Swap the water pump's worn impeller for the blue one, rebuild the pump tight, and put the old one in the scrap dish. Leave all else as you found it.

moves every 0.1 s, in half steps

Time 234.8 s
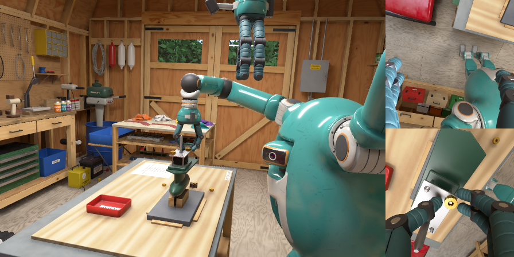C510 R498562504501600500595499532020t500481646i512518647m488518647e535507569 L525494385499600500503501600126t500575645i512426647m488426647e588466357

R499500498500502500500t500504500i500496500m500495500
R499498498499502503500t500505500i500495500
R497498499499502503500t500505500i500495500m500494500
R497498499500502500500t500505500i500495500m500494500
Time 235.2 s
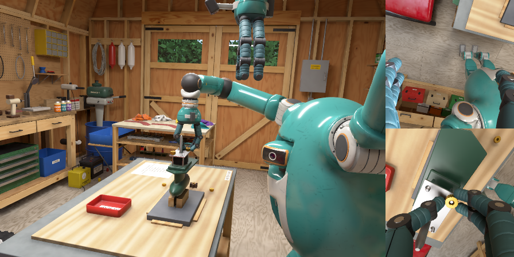C510 R498562504500600500595500531012t500485646i512513647m488515648e535507569 L525494385499600500503501600126t500575645i512426647m488426647e588466357

R497500499500502500500t500500499i500495500m500499499
R497500499500504500500t500499500i500494500
R498500501500514500500i500493499
R498500501500528500500i500493499
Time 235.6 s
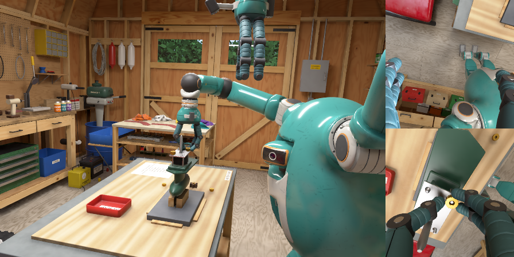C510 R498562504500600500597500524011t500485646i512510648m488516647e535507569 L526494385499600500503501600126t500575645i512426647m488426647e588466357

R498500501500564500500t500506498i500494497m500494498
R498500501497600499500t500511495i500491495m500490496e504484500
R500500500497618499500t500515493i500489494m500486495
R499498498497620499500m500486495
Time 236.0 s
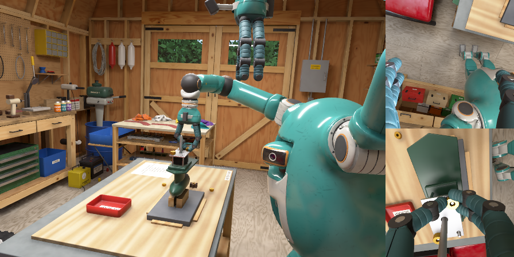C510 R498562504500600500589500454005t500489644i512506645m488515647e536505569 L525494385499600499503501600126t500575645i512426647m488426647e588467357

R499498498500620500500t500512495m500486495
R499498498500622500500
R499498498498622501500t500511495e507480497
R497498499497612499500i500492497
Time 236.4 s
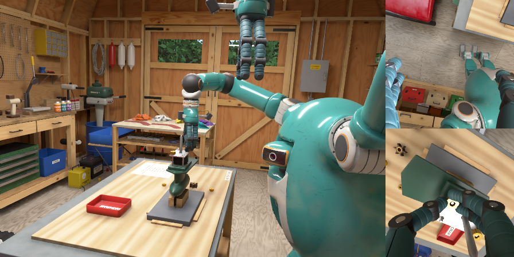C510 R499562505500600500521500402005t500489644i512506645m488515647e537502569 L526493385499600500503500600126t500575645i512426647m488426647e588467357

R496498500498572501500
hold
R494498500500506500500
hold
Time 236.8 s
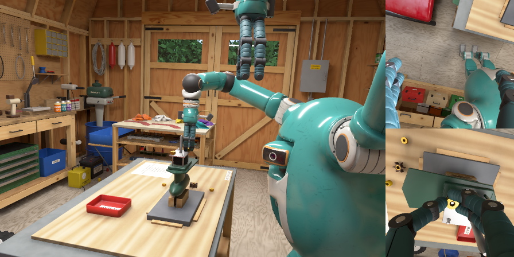C510 R499562504500600500500500400004t500489644i512505646m488515647e538500569 L526494385499600500503501600126t500575645i512426647m488426647e588466357

hold
R498500501500500500500
hold
hold
hold
R500500500500500500500i500494497
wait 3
Ri500495498
R496498500t500505498i500498499m500493498
